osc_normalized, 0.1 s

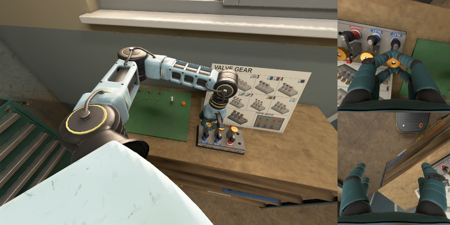R 376 -263 304, 0 0 -100, 0 100 0, 112, tips 19 -66 131, 19 66 131, -19 66 131, -19 -66 131. L 431 189 111, 0 0 -100, -75 66 0, 0, tips 20 1 129, 19 -5 131, -19 -2 129, -19 4 130. Base. Head 51 50. Camera 103 59 566, 40 50 -77, 78 -63 0

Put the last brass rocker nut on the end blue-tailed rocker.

[0.000, 0.000, 0.000, 0.000, 0.000, 0.000, -1.00, 0.000, 0.000, 0.000, 0.000, 0.000, 0.000, 0.000, 0.000, 0.000, 0.000, 0.000, 0.000, 0.000, 0.000, 0.000, 0.000, 0.000, 0.000, 1.00, 0.000, 0.000, 0.000, 0.000, 0.000, 0.000, 0.000, 0.000, 0.000, 0.000, 0.000, 0.000, 0.000, 0.000, 0.000, 0.000, 0.000]
